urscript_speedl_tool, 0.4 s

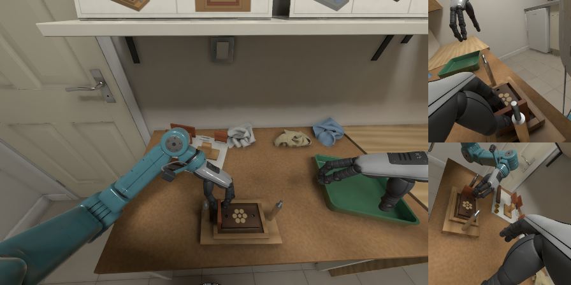R 316 307 162, 0 100 0, -81 0 58, 96, tips 15 -12 123, 21 106 124, 4 106 125. L 15 415 176, 4 90 -42, -100 5 1, 4, tips 14 -37 124, 20 -56 126, 4 -56 125. Base. Head 11 43. Camera 499, 0 68 73, 100 0 0

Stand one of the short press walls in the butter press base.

speedl(in_tool([0.000, 0.000, 0.000, 0.00, 0.00, 0.00]), a=5) # right
rq_move(0) # right
set_thumb([0.000, 0.000, 0.000]) # right
set_index([0.000, 0.000, 0.000]) # right
set_middle([0.000, 0.000, 0.000]) # right
speedl(in_tool([-0.004, 0.000, 0.009, 0.00, 0.00, 0.00]), a=5) # left
rq_move(255) # left
set_thumb([0.000, 0.000, 0.000]) # left
set_index([0.000, 0.000, 0.000]) # left
set_middle([0.000, 0.000, 0.000]) # left
set_base([0.000, 0.000, 0.000])
set_head([0.00, 0.00])
